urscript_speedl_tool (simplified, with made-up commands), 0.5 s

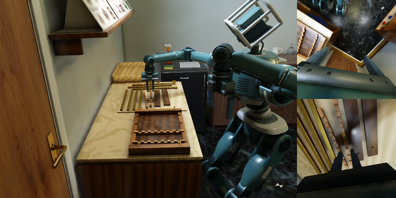R -14 610 1588, 0 100 0, 100 0 -3, 25. L 247 408 836, 1 100 0, 32 0 -95, 110. Base. Camera 708, -2 39 92, 100 4 0

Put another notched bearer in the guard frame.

right: speedl(in_tool([0.044, -0.001, 0.058, 0.00, 0.00, 0.00]), a=5)
right: rq_move(210)
left: speedl(in_tool([0.000, 0.000, 0.000, 0.00, 0.00, 0.00]), a=5)
left: rq_move(0)
set_base([0.000, 0.000, 0.000])
